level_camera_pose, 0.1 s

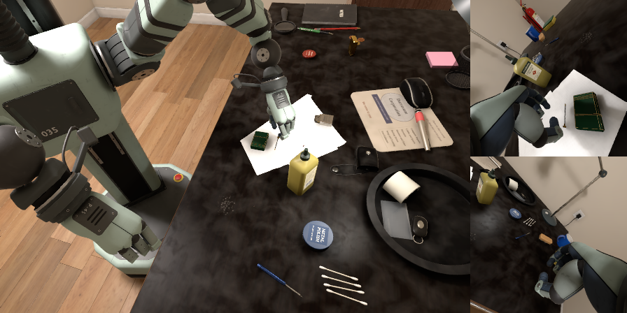R -181 398 150, 0 100 0, 89 0 -46, 7, tips 15 26 91, 15 53 91, 5 36 63, -8 34 55. L 63 563 496, 0 100 0, -38 0 93, 10, tips 14 -23 90, 15 -56 92, 5 -36 63, -9 -34 56. Camera 603, -7 80 60, 100 9 0
R455599288500600500589500454007t500500500i500500500m500500500r500500500 L516641374500600500462500593010t500500500i500500500m500500500r500500500

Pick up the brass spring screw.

R455600288499600500589501455007
